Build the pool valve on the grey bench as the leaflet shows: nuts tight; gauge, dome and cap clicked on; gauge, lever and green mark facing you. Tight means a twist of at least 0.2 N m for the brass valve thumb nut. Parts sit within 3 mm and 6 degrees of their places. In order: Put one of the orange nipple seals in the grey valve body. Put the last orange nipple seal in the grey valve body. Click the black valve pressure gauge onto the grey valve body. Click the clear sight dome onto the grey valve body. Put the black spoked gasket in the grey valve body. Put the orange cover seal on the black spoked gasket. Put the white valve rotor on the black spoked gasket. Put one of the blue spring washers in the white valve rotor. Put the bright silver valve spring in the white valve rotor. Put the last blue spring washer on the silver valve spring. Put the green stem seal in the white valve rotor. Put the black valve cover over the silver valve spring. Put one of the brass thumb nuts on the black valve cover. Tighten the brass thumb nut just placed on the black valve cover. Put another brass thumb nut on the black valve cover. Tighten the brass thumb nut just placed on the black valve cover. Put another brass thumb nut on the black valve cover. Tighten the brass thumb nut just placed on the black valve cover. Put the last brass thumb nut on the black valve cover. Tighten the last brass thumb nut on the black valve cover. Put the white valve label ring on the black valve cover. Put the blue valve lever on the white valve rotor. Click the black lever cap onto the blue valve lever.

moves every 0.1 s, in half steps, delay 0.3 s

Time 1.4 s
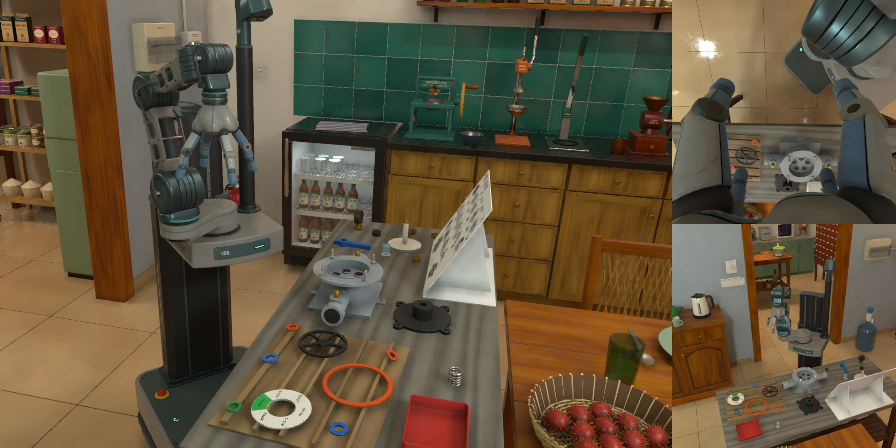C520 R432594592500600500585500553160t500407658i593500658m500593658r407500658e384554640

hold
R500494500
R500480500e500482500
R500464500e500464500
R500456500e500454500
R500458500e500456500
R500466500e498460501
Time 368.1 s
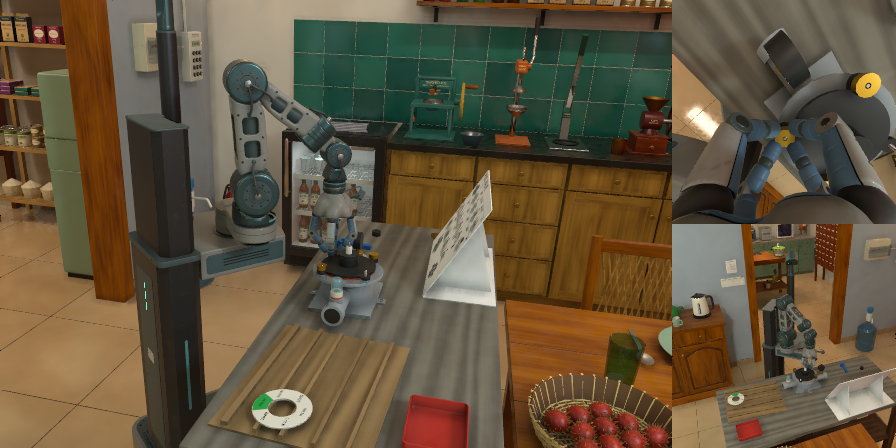C520 R504651610500600500489500401019t500480656i521500657m500519656r483500656e449541595

R503496501500538500500t501520489i463499473m504466476r528499481
Rt501520489i464499474m503466476r530499481
R498498501500506500500t501520489i465499475m503466476r530499480
Rt501520489i465499475m503466476r530499480
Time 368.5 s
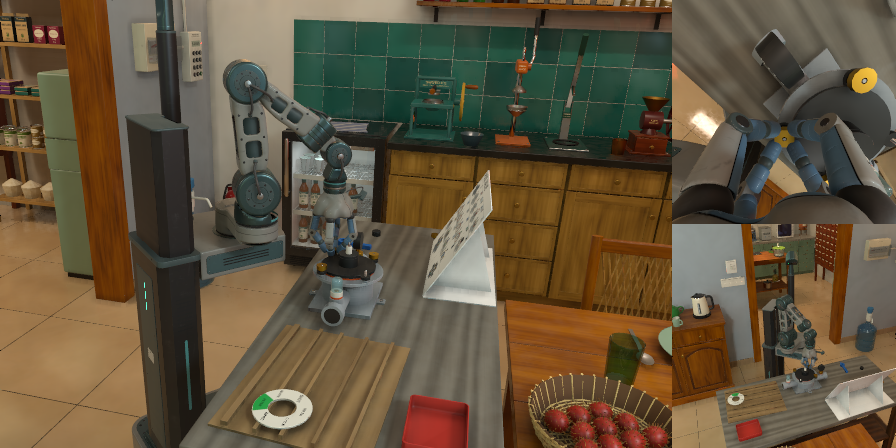C520 R504651610499600500483500401019t500481656i520500657m500519656r482500656e450541595

Rt501519489i465499475m503466476r530499480
Rt501519489i465499475m503466476r530499480
Rt501519489i465499475m503466476r530499480
Rt501523486i461499469m503461470r535499475
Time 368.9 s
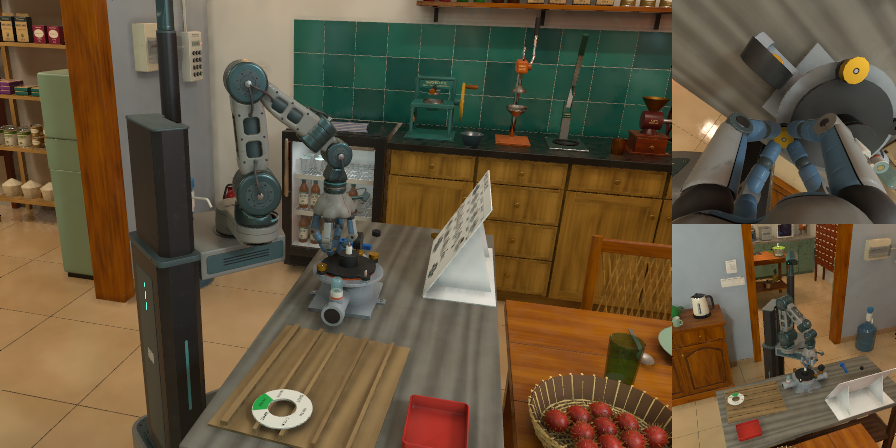C520 R504651610499600500470500405018t500482655i518500656m500518656r482500656e450541596

Rt501526483i457499463m503457464r540499469
Rt501527483i456499462m503456463r541499468
Rt501527483i456499462m503456463r541499468
R498496501500506500500t501527483i456499462m503456463r541499468
R498496501500530500500t501527483i456499462m503456463r541499468
R498496501500550500500t501527483i456499462m503456463r541499468
R498498501500540500500t501527483i456499462m503456462r541499467
R498498501500520500500t501527483i456499462m503456462r541499467
Rt501527483i457499463m503456462r541499467
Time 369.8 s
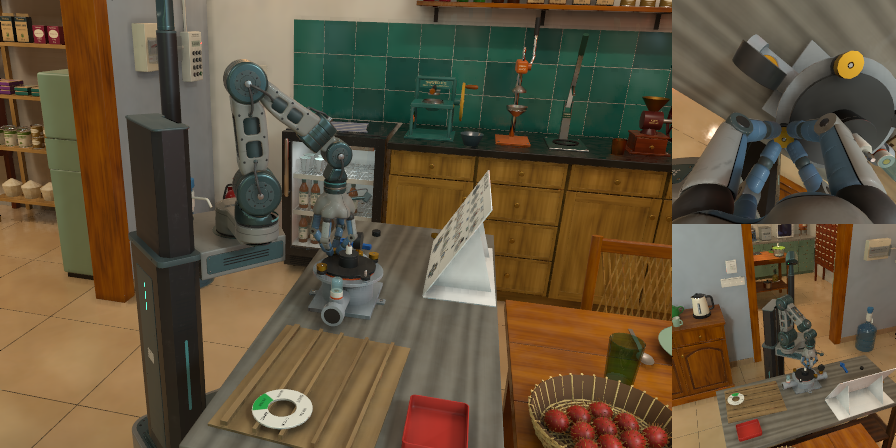C520 R504650610499600500458500409018t500482655i518500656m500518656r481500656e450541596

Rt501527483i457499463m503456462r541499467
Rt501527483i457499463m503456462r541499467
Rt501527483i456499463m503456462r541499467
Rt501527483i456499463m503456462r541499467
R498498501500504500500t500514492i475499484m502474484r523499486
R498498501500502500500t500499500i500500499m500500499r501500500
R498498501500502500500t500498500i502500500m500502500r498500500
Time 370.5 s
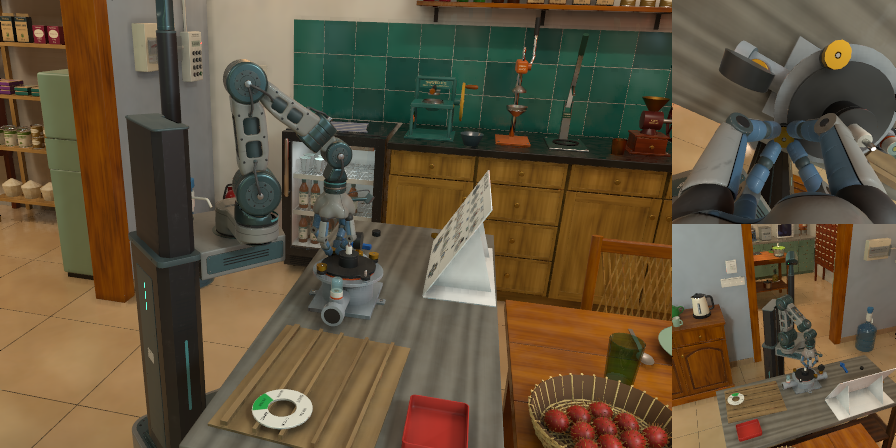C520 R504650610500600500449500414018t500481655i519500656m500519656r481500656e450541595

Rt500496500i504500500m500504500r496500500
Rt500496500i503500500m500504500r496500500
hold
Rt500499500i502500500r498500500
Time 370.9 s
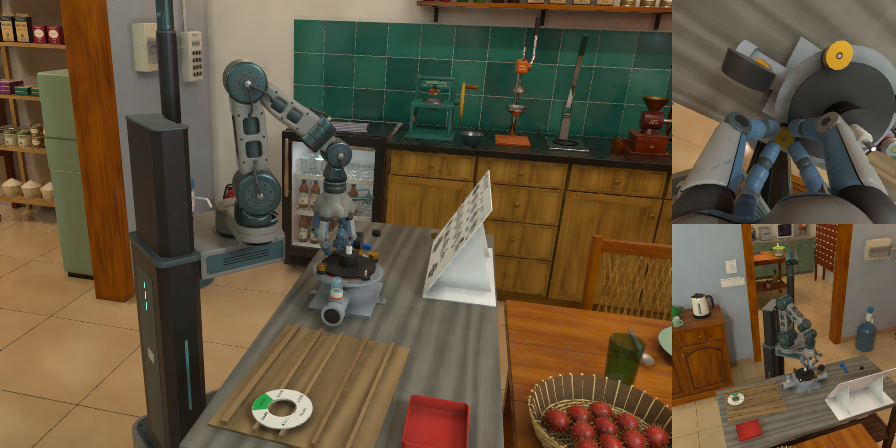C520 R504650610500600500450500413023t500480656i521500656m500521657r480500657e449541595

Rt500498501i503500500m500503500r497500500
Rt500497501i504500500r496500500
R500496500t500495502i505500501m500505501r494500501
R500484500t500495501i504500501
R501468502500498500500i503500501
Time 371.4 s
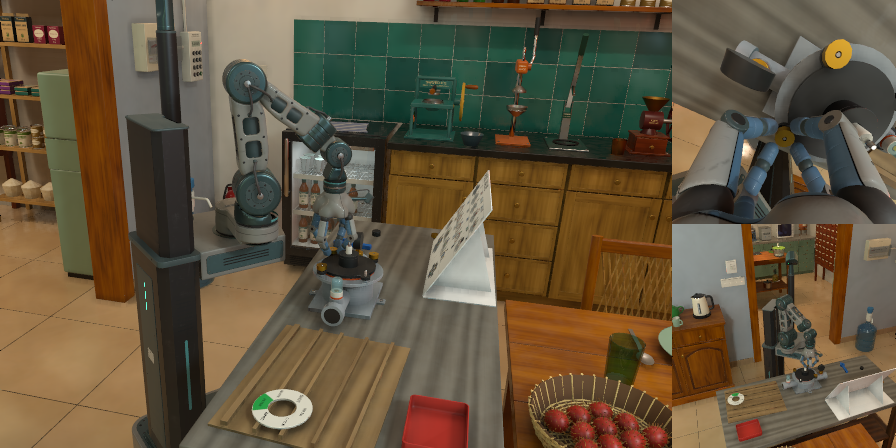C520 R504650611500600500449500414031t500475656i525500656m500526657r475500657e449541595

R508454509500492500500
R517446518500488500500m500501500e490496492
R527450530500486500500i501500500
R534458542500484500500
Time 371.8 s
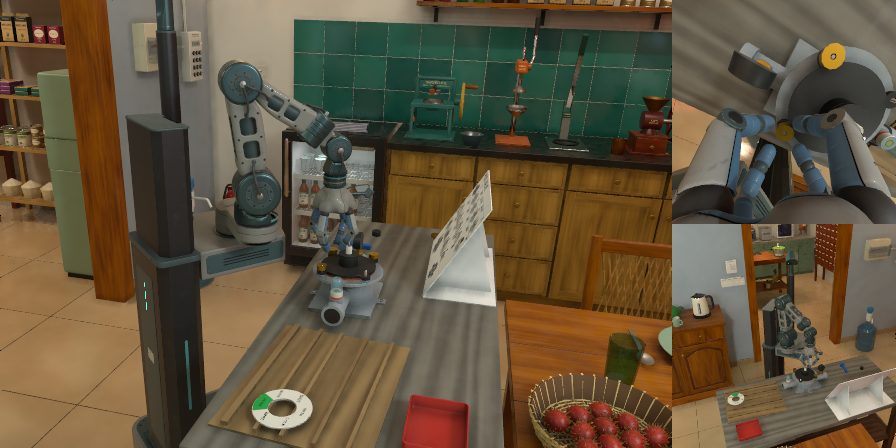C520 R504647611500600500449500414040t500470657i529500657m500529657r470500657e447541595

R552470555500480500500
R559480565501476502500
R564490572501472502500
R569498577500468500500
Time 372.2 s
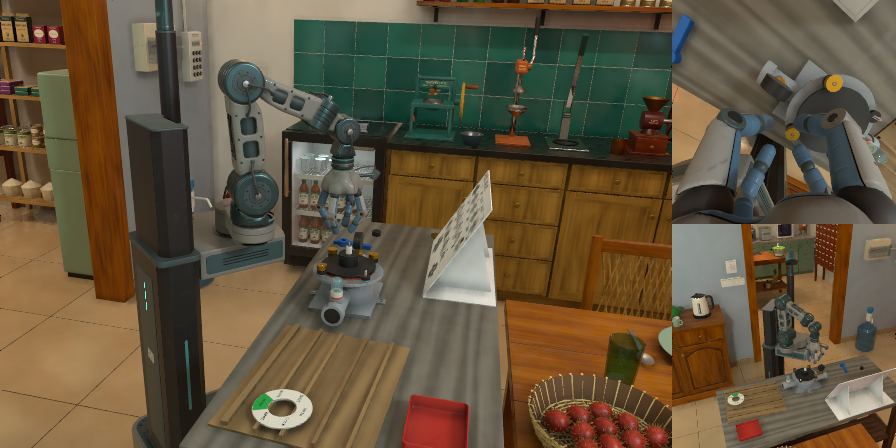C520 R511635618500600500460500408042t500470657i530500657m500530658r470500658e448541594

R571504581499466498500
R570508579499464498500
R569512577502464499500
R567514574502464499500e575520551
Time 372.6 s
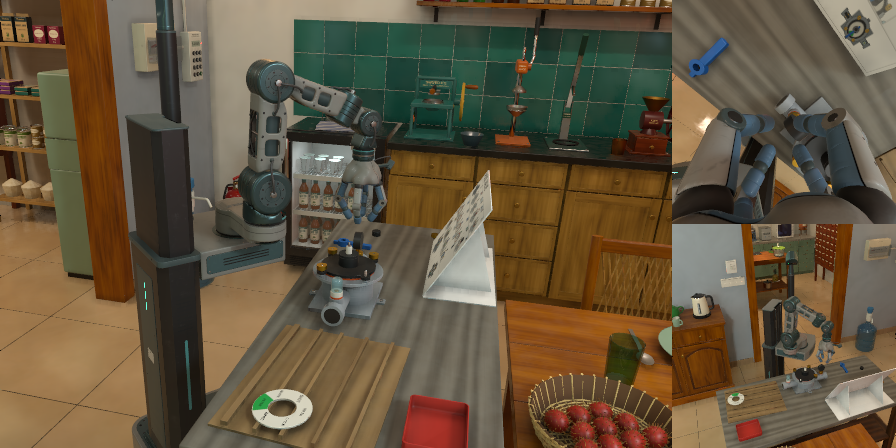C520 R525634633499600500481500402042t500470657i530500657m500530658r470500658e464541601

R565514573501462497500
R564512572501462497500
R565512573502464499500
R564514572502464499500
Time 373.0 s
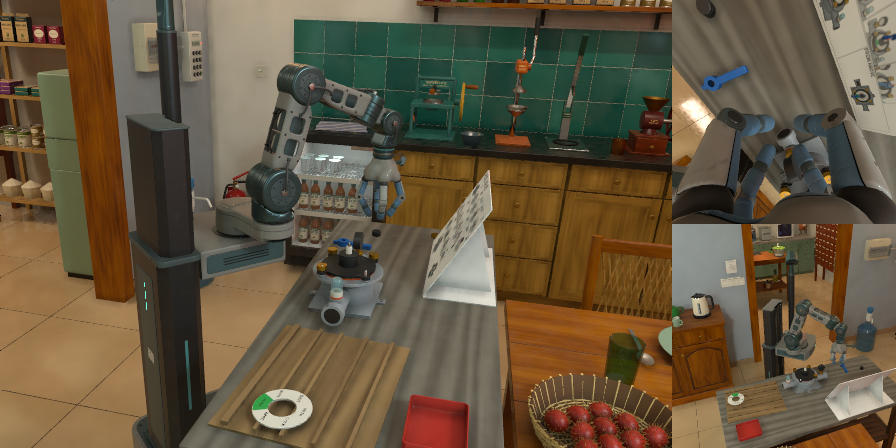C520 R540636650499600500507500400042t500470657i530500657m500530658r470500658e481543613

R562514570501464497500
R565512573501464497500
R567514574501464497500
R567514574502464499500
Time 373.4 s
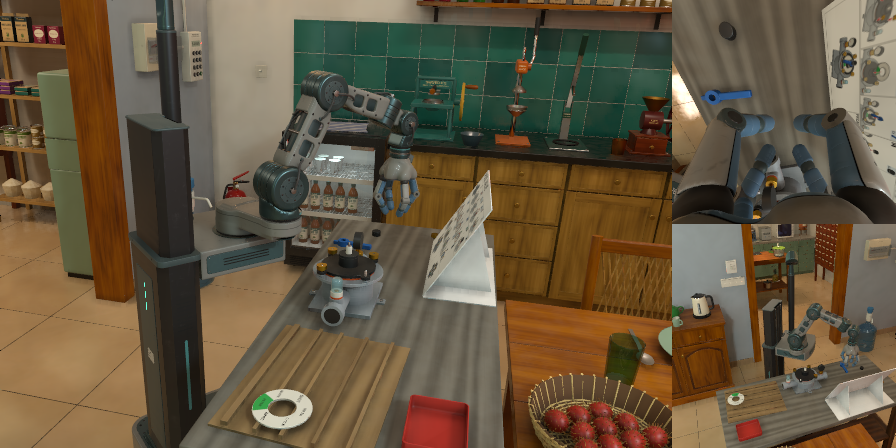C520 R551639663499600500531500405042t500470657i530500657m500530658r470500658e496549625

R568516576502464499500e560550562
R569520577499464498500e558554570
R569524577499466498500e557560573
R568528578501468497500
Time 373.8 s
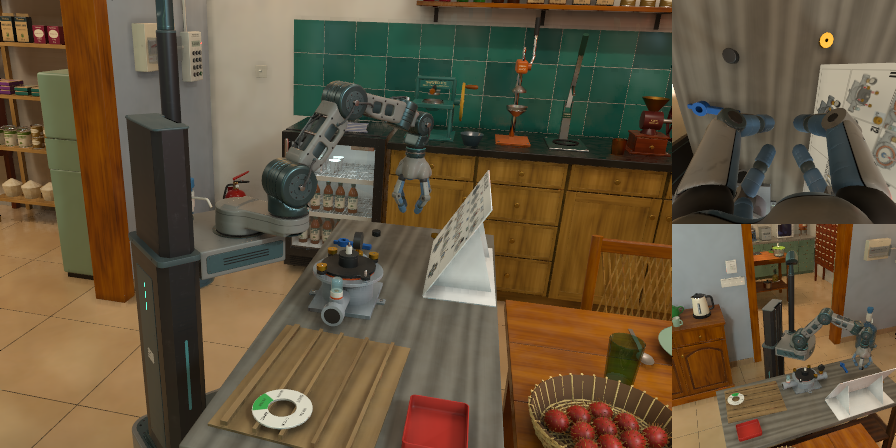C520 R567642681499600500558501419042t500470657i530500657m500530658r470500658e509556639

R564536572501470497500
R560544566501472497500
R551552558502478499500
R541556545502482499500
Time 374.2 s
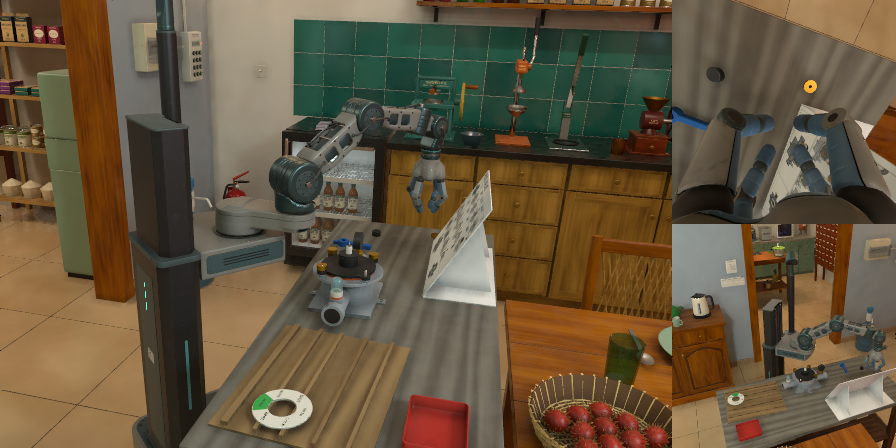C520 R582647697499600500576501436042t500470657i530500657m500530658r470500658e523569654

R527556526501486497500
R515552514501490497500
R506538506
R501524502
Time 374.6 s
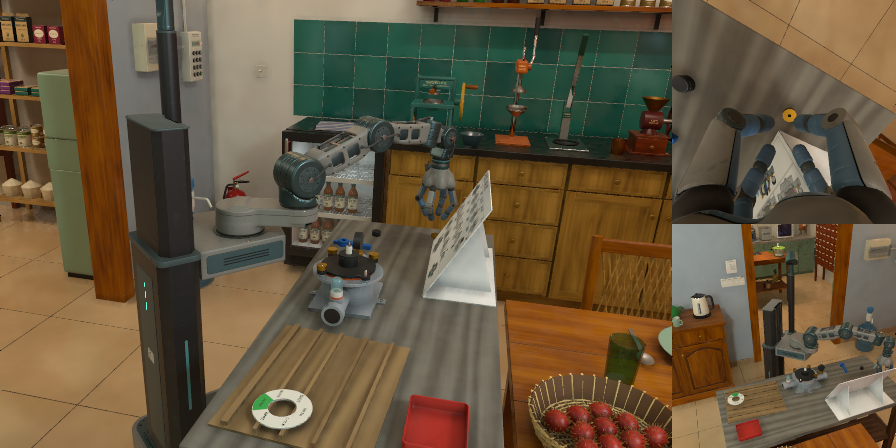C520 R592658708499600500586501449042t500470657i530500657m500530658r470500658e532584668

R500512500
hold
hold
hold
